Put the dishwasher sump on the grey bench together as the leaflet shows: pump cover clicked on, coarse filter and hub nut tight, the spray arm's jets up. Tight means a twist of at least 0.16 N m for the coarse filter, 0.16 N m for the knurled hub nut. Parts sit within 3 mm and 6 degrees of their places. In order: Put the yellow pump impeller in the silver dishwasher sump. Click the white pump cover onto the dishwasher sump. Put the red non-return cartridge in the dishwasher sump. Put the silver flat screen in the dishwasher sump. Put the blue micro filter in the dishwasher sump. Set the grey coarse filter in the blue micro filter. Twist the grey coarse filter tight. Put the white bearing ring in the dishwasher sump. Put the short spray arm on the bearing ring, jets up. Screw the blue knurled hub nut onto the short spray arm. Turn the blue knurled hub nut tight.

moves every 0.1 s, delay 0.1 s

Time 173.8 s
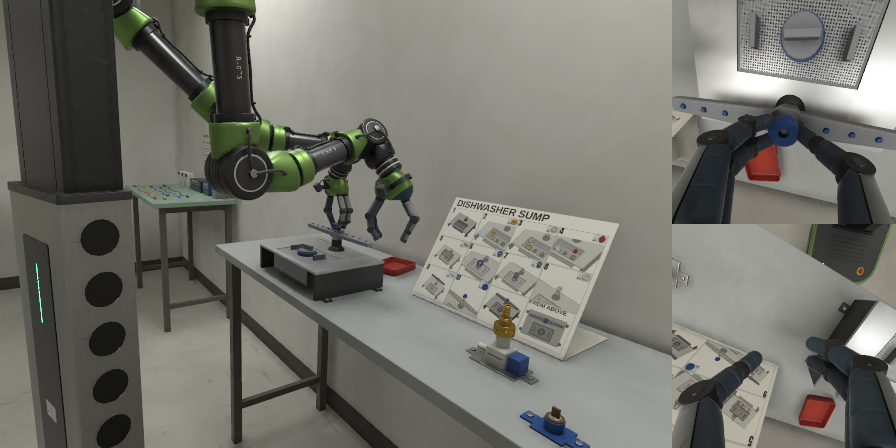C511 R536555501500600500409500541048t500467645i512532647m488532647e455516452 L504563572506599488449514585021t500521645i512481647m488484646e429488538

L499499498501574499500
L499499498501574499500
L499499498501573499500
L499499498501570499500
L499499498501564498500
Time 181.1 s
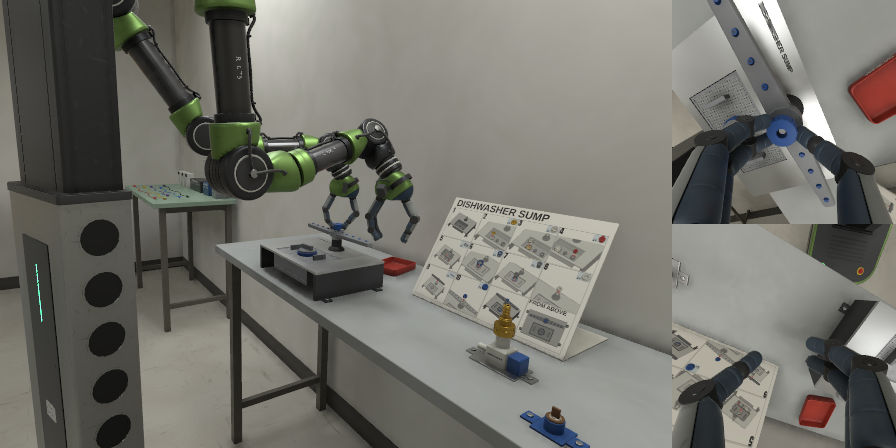C511 R536555500500600500409500541048t500467645i512532647m488532647e455516452 L504563571487599502599513490021t500520645i512480646m488482646e414500539

L498499498499571500500
L498499498499573499500
L498499499499574499500
L498498499498573500500
L498498499498573500500
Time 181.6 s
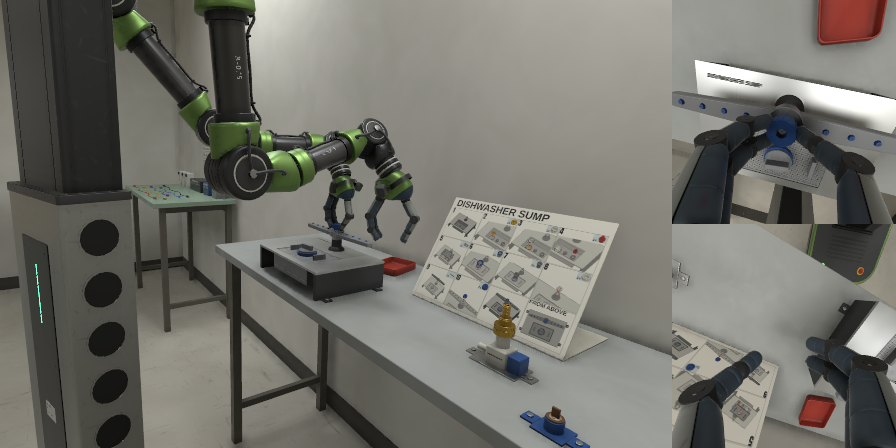C511 R535555500500600500409500541048t500467645i512532647m488532647e455516452 L504563570493599512555514417021t500519644i512480646m488482646e420494543

L498498500499573500500
L498498500499574500500
L498498500499574501500
L499498500499574501500
L499498500499574501500
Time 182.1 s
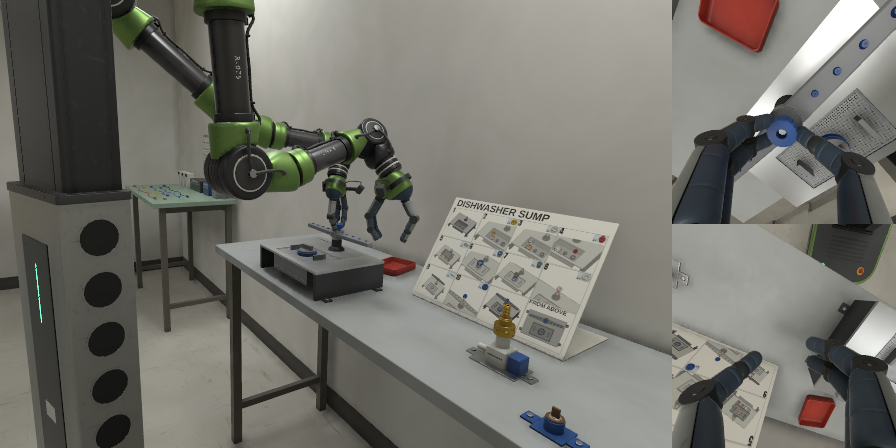C511 R535555500500600500409500541048t500467645i512532647m488532647e455516452 L503563571507599511449513415021t500519644i512480646m488482646e433481547

L499498499500574501500
L499498499500574501500
L500498499501574501500
L500498499500574501500
L500498499501574500500
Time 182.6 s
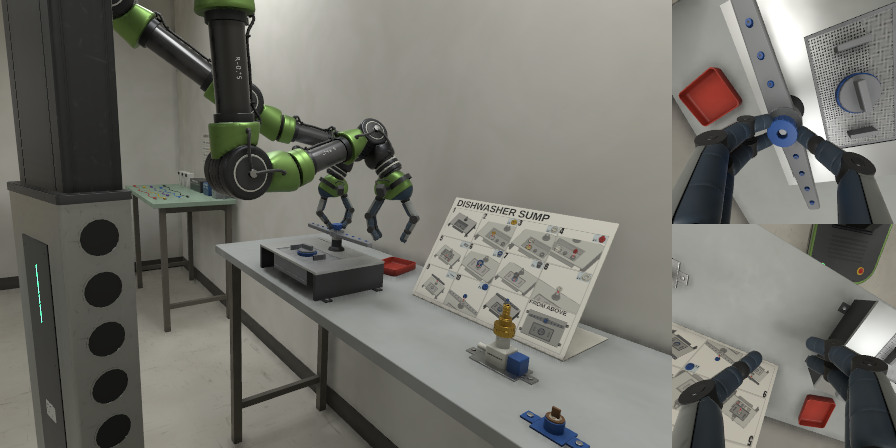C511 R535555501500600500409500541048t500467645i512532647m488532647e455516452 L503563572513599499401513500021t500520644i512481646m488483646e436479543

L500499499501574500500
L500499498501573500500
L500499498501574500500
L500499498501574500500
L500499498501574500500
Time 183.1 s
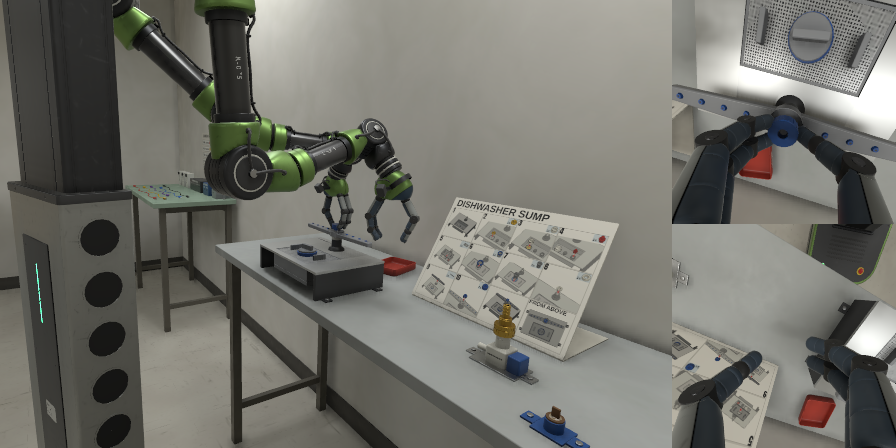C511 R536555501500600500409500541048t500467645i512532647m488532647e455516452 L504563572506599488448514585021t500521645i512481646m488483646e427490537

L500499498501574499500
L500499498501574499500
L499499498501574498500
L499499498501570498500
L499499498501564498500
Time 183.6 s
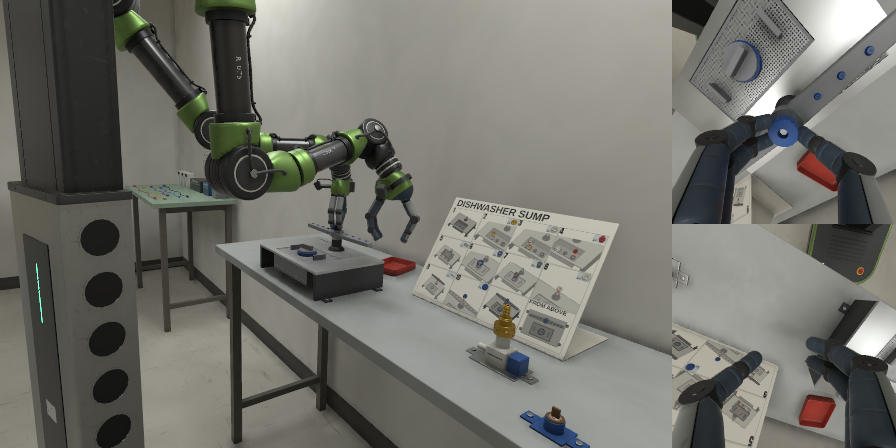C511 R536555500500600500409500541048t500467645i512532647m488532647e455516452 L504563571493599488546514588021t500521645i512481646m488483646e417499535

L499498498501550498500
L499498499500531498500
L499498499500515499500
hold
hold
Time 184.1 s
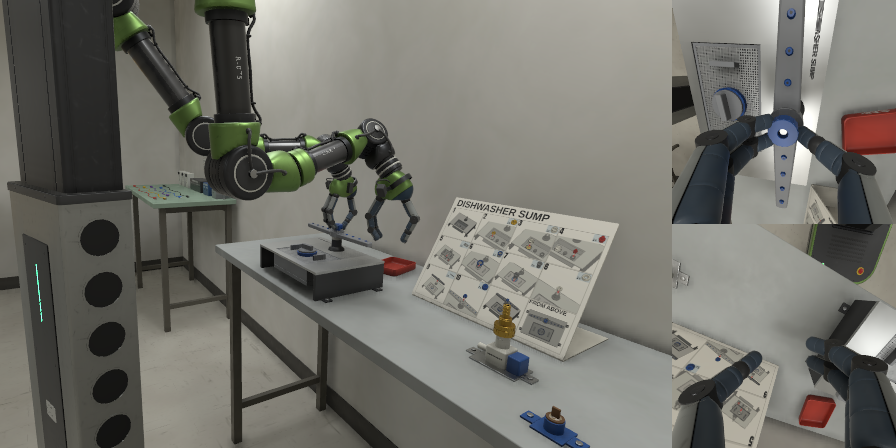C511 R536555500500600500409500541048t500467645i512532647m488532647e455516452 L504563571489599494585513552021t500520645i512481646m488483646e414500536

hold
Lt500487496i500508498m500508497
Lt500496499i500503499m500503499
Lt500501500i500499500m500499500
Lt500502500i500498500m500498500
Lt500503500i500497500m500497500
L499499500t500504500i500496500m500496500
Lt500505500i500495500m500492500
Lt500503500
